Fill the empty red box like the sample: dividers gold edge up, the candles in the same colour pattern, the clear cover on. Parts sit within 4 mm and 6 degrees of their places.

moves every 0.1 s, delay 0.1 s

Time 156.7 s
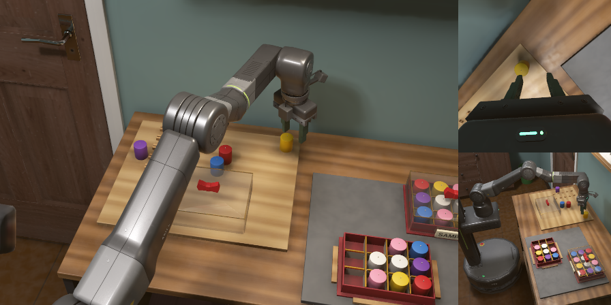C543 R541745534508600506567500425050e482675456

R495506509
R498503502
hold
hold
R499499499
hold
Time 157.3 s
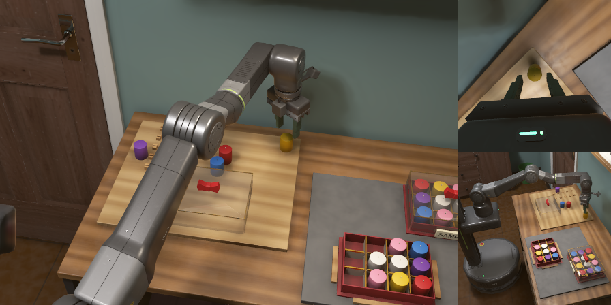C543 R540747537508599507567500426050e482679458

R499502499
R499506499
R499511499
R499514500
R499513500
R499510499
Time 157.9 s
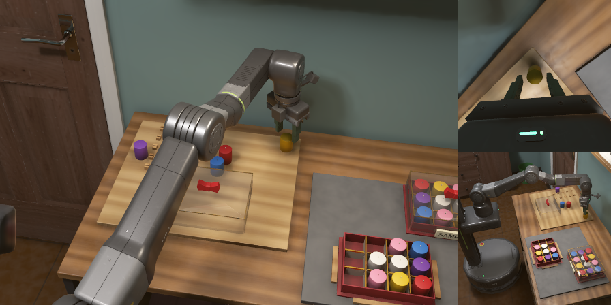C543 R540753537507600507567500426050e482681459

R499506498
hold
hold
R499498500500500500475
hold
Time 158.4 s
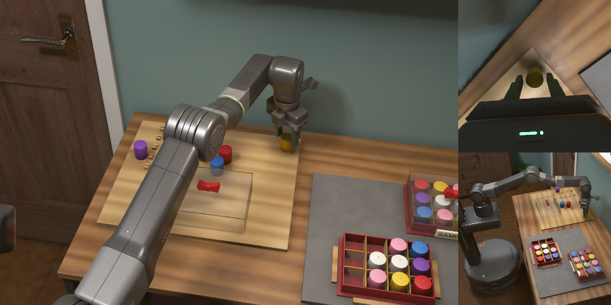C543 R540755537507600507567500426050e482681459

R499499499
hold
hold
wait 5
R499499498
hold
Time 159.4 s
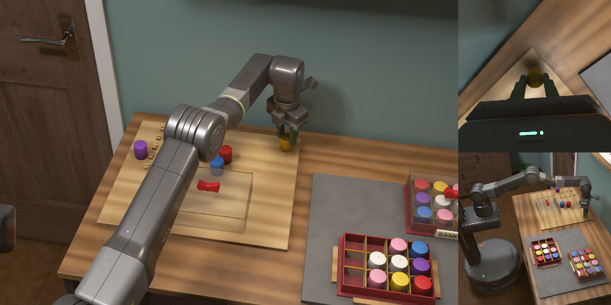C543 R540755537507600507567500426035e482681459

hold
hold
R499493499
R500485498
R502475494
R505469487501501499500
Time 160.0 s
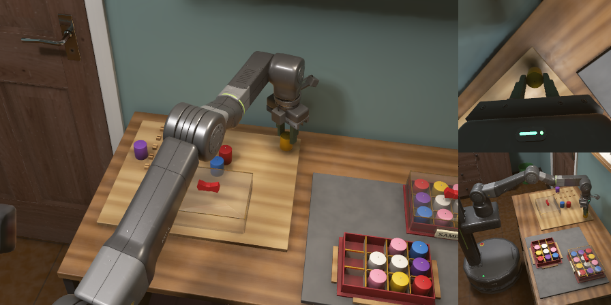C543 R541749536507600507567500426035e482678458

R511472474
R516480462500501500500
R520489455499502501500
R521495453499502500500
R521498453500502500500
